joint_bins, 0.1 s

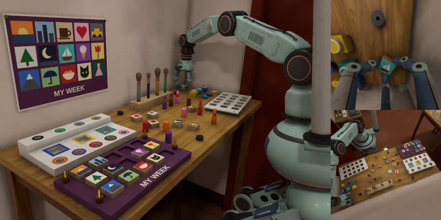R joints 26 55 48 5 67 8, 587 -298 34, 1 -1 -100, 81 -58 1, 36, tips 0 -23 146, 25 14 146, -24 13 146. Torso joints 192. Base. Camera -97 951 370, 51 -79 -33, -83 -55 4

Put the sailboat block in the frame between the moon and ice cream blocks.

128 122 132 128 130 128 38 128 128 128 128 128 128 128 128 128 128 128 128 128
